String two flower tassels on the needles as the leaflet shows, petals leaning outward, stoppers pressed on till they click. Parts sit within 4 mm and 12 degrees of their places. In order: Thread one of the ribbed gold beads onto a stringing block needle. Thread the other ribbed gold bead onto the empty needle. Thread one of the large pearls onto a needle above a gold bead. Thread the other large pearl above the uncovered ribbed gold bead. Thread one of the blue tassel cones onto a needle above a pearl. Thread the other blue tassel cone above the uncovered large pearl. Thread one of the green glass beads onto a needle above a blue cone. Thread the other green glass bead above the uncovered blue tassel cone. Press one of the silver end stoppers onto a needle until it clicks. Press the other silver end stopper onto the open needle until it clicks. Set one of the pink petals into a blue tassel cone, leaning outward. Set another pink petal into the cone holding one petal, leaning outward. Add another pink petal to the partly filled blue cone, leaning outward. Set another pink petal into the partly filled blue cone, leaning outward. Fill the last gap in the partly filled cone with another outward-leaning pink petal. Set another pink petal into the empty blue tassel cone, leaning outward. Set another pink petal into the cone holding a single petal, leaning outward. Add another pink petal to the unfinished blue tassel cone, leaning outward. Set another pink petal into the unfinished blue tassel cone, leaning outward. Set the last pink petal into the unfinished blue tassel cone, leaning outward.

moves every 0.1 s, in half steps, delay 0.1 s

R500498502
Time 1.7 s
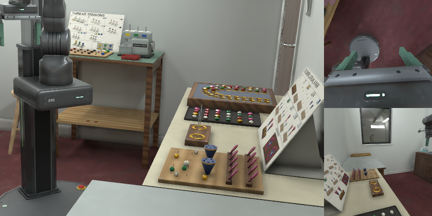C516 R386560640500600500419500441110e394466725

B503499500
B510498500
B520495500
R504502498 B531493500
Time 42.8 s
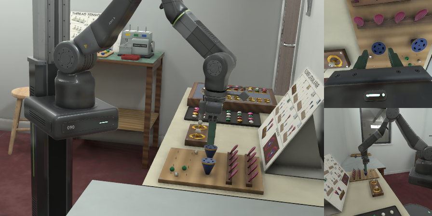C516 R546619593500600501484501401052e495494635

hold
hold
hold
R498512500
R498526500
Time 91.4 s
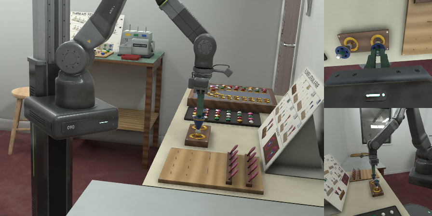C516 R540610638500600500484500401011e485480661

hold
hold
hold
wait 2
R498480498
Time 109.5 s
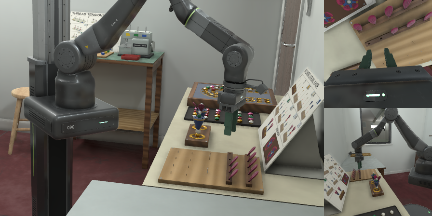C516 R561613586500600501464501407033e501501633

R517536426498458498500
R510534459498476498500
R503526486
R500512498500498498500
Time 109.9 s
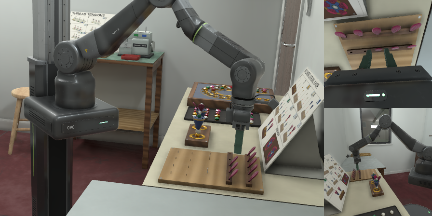C516 R564620575500600500484500401033e505509626

hold
hold
hold
R498516500
R496530500
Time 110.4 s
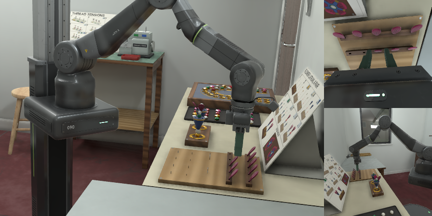C516 R564621575500600500484500401033e505510625

R496530500
R498520500
hold
hold
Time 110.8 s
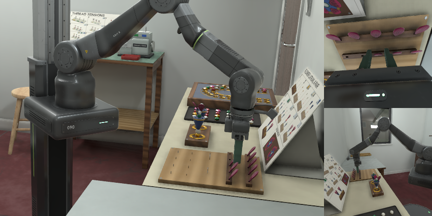C516 R564627575500600500484500401033e507513624

R498498500498500500485
hold
R498498502500500500500
hold
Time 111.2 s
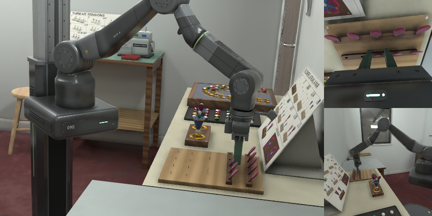C516 R564628575500600500484500401023e507513625

hold
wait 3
R498478500
R497454508
R492436541500504500500
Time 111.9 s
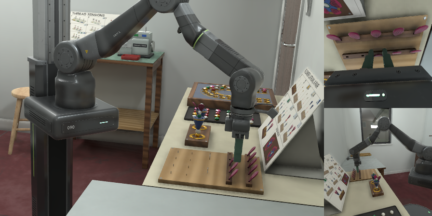C516 R564624575500600500484500401023e507513625

R485430580500508500500
R482440608500512500500
R479454620502514500500
R479464624502514502500
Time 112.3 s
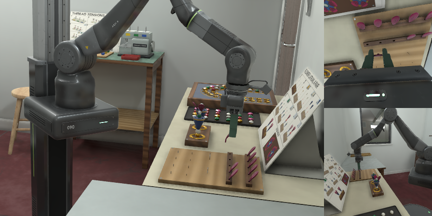C516 R560610598501600500476500403023e499496640

R479464626500514502500
R479464626500512500500
R479464626502512500500
R477464627502514500500
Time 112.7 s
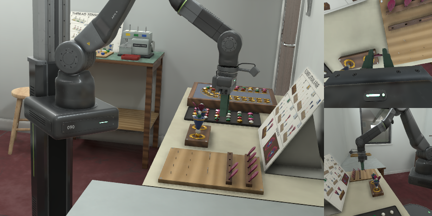C516 R557604622500600499468499405023e493487652

R479466626502514500500
R479470624502514500500
R481480616502512500500
R486506588502508500500
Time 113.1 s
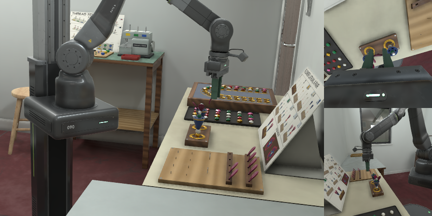C516 R552597652500600500457500410023e483478669

R491532555500506502500
R496540524
R497534506
R498518498502500498500
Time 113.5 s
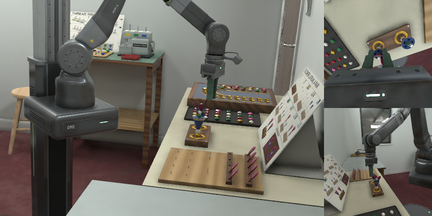C516 R551603660499600499454499411023e485480672

hold
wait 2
R498500500
R498502500
R498506500
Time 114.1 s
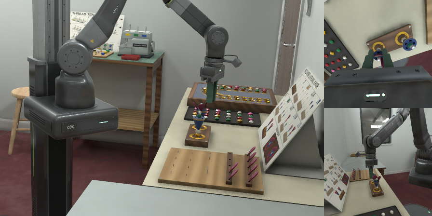C516 R551605660500600500454500411023e486481672

R498508500
R498510500
R498510500
R498510498
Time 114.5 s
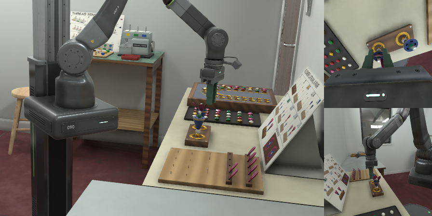C516 R551607660500600500454500411023e488482672

R496510498
R496510500
R498510500
R498506500
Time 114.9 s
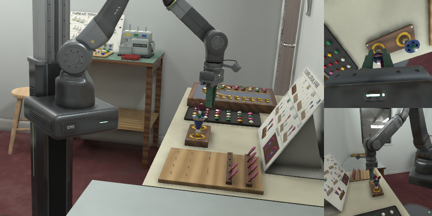C516 R551609660500600500454500411023e489483672

hold
hold
R498498500500500500510
hold
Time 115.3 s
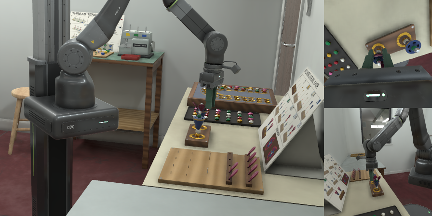C516 R551610660500600500454500411023e490483672

hold
hold
hold
hold
R498482498
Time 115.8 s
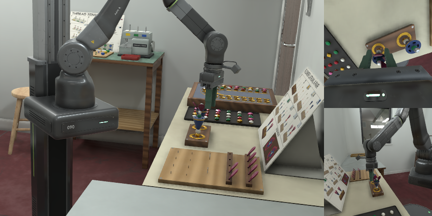C516 R551610660500600500454500411033e490483672

R499462494
R501450472500498500500
R505454443500494500500
R508476409500492500500
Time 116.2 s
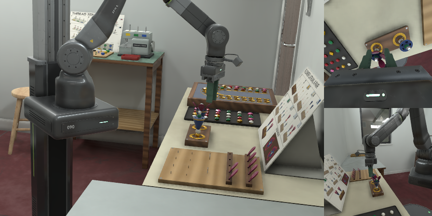C516 R551602656500600500456500410033e486481671

R510502387500490500500
R513516378500488500500
R513518378498488500500
R511520378498488500500
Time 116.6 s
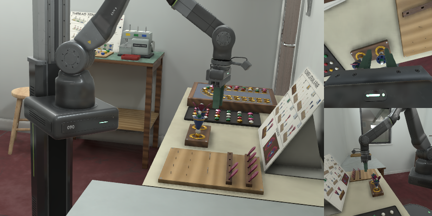C516 R554603631500600501463501407033e489483660

R511520378500488500500
R511520378500490500500
R511520378498490498500
R511518380498488498500
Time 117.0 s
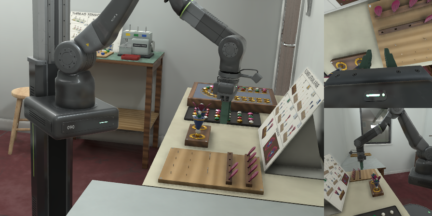C516 R557608604499600501471501404033e495491645

R511518380498488500500
R511520380498490500500
R510524385500490498500
R509530401500490498500
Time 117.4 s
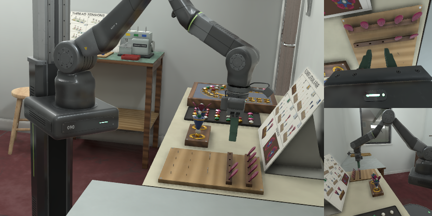C516 R561613574500600501481501402033e502505626

R507536421498492500500
R504534455498496500500
R501526484
R498512498
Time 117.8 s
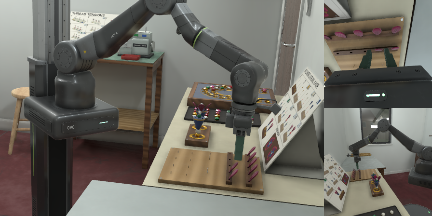C516 R562621563499600500484500401033e505515619

hold
hold
hold
R498514500
R498530500
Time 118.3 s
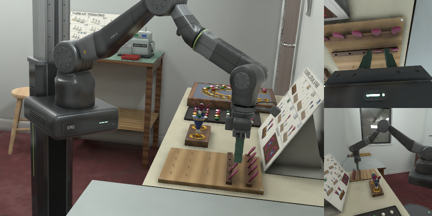C516 R562621563500600500484500401033e505515618

R498532500
R498520500
R498508502
hold
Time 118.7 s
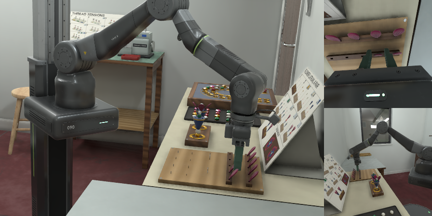C516 R562627563500600500484500401033e506518618

hold
R498498500500500500485
hold
hold
hold
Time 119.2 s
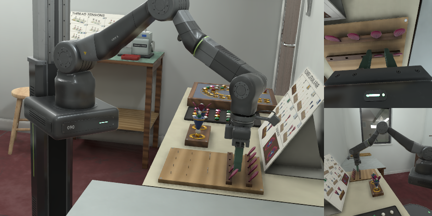C516 R562627563500600500484500401027e507518618

hold
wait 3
R496480500
R497460506500498498500
R493442537500490498500
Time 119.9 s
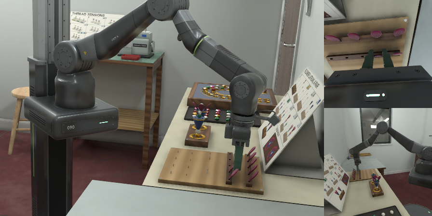C516 R562626563500600500484500401023e506517618

R491434573500482500500
R487444602500476502500
R485460616500472502500
R485470620500468500500
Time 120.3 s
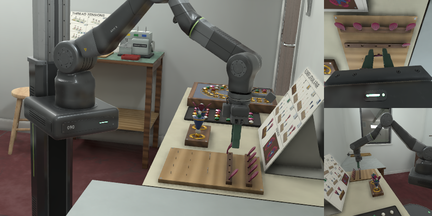C516 R560613580500600500499500400023e500500632

R483472622502468500500
R483472622502470500500
R485472622500470500500
R485472622500470500500
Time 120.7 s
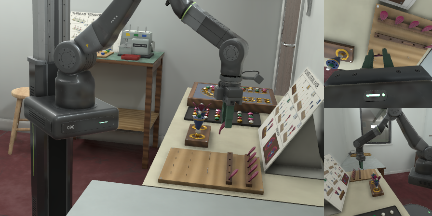C516 R557608604500600500520500402023e496491643

R483472622502470500500
R483472622502468502500
R485472622502468502500
R485472622500470500500
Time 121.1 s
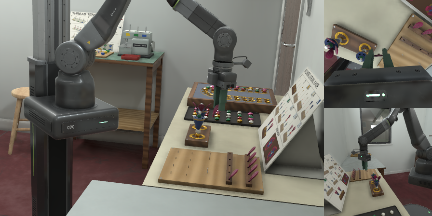C516 R554601634500600500546500411023e487482662

R483472622500470500500
R485478618502470500500
R486490610502472500500
R489514579502480500500
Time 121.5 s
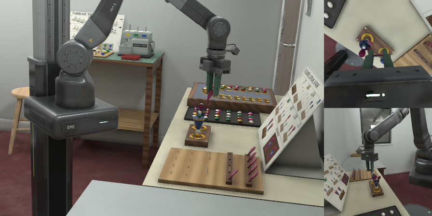C516 R551596661500600499565499424023e481477673

R494538547502488500500
R498542518
R498532504
R498516498
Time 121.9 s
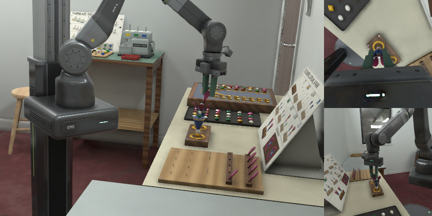C516 R550603670500600500571500429023e484480677

R498504498
hold
hold
R498500500
R498502500
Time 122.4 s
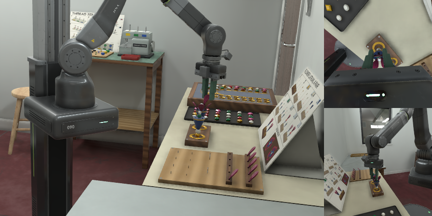C516 R550605670500600500570500429023e485480677

R496506500
R498508500
R498510500
R498510500
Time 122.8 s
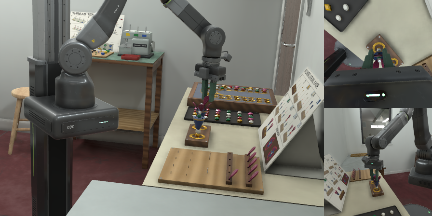C516 R550606670500600500570500429023e486481677

R498510498
R498510498
R498512498
R500510498
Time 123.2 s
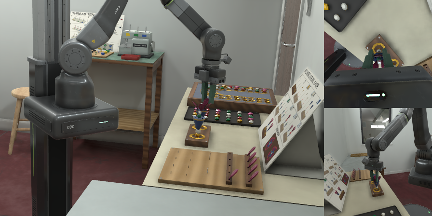C516 R549609670500600500570500429023e488482677

R500504500
R498500500
hold
hold
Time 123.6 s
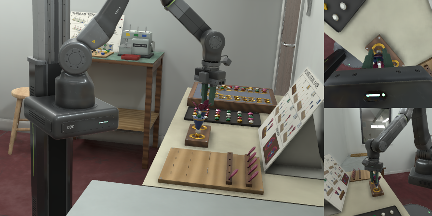C516 R550610670500600500570500429023e488482677

R498498500500500500510
hold
hold
hold
hold
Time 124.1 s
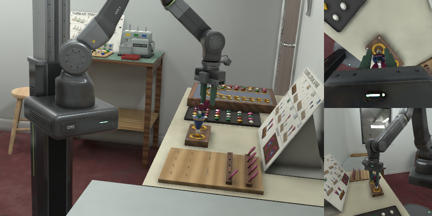C516 R550610670500600500571500429033e488482677

hold
R498480498
R499460494
R501450466500508500500
R504456431500516500500
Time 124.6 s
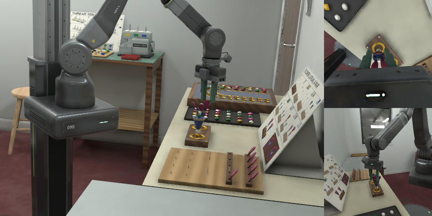C516 R550604669500600500570500429033e484480675

R507478397500522500500
R509502379500528500500
R510514371500530500500
R510516371500528500500
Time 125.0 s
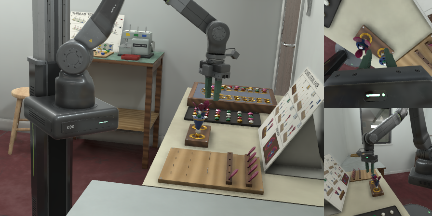C516 R552601645500600501555500417033e487481663

R508516371498528500500
R508518371498530500500
R508518373498530500500
R508516373498528500500
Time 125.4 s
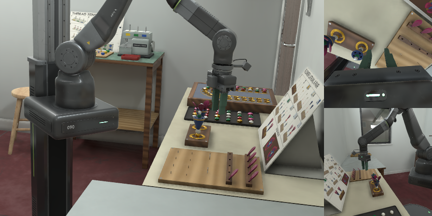C516 R554605617500600501536501407033e493488648

R508516373498528498500
R508516371500530498500
R508516371500530500500
R508516373498528500500
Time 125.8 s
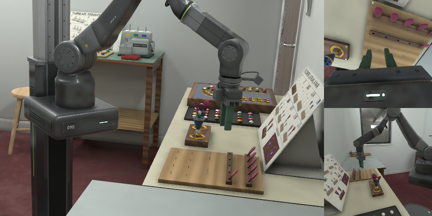C516 R557609588500600501514501401033e498498632

R509518375498528500500
R509520377498528498500
R508526389498526498500
R506532411500520500500
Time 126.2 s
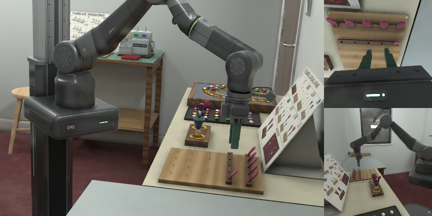C516 R559613564500600500495500400033e501509620

R503534449500512500500
R500530480
R500514496498502498500
R498502500
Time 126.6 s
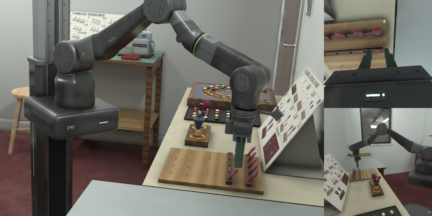C516 R560621550500600501485501401033e504521612

hold
hold
R498514502
R498528500
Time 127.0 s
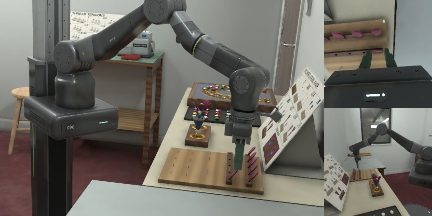C516 R560621550500600500484500401033e504520612

R498530500
R498522500
R498510502
hold
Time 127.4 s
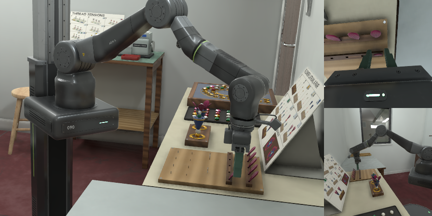C516 R560627550500600500484500401033e505523611

hold
R498498500500500500485
hold
hold
hold
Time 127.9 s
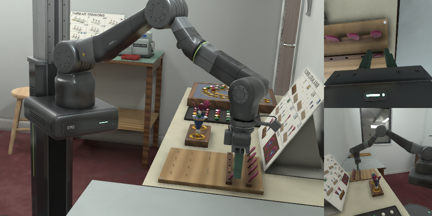C516 R560627550500600500484500401033e505524611

hold
hold
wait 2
R498480500
R497460506500496500500
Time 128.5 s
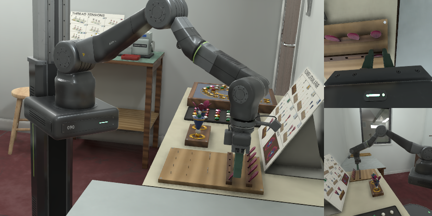C516 R560627550500600500484500401023e505524611

R491442537500480500500
R486436572500464500500
R483444598500450500500
R478462614500442500500
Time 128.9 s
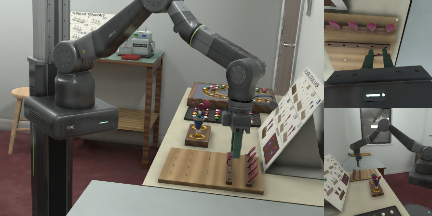C516 R558615561500600500504500400023e502512617

R477472621500438500500
R477474621500438502500
R479474618502438502500
R479474618502438500500
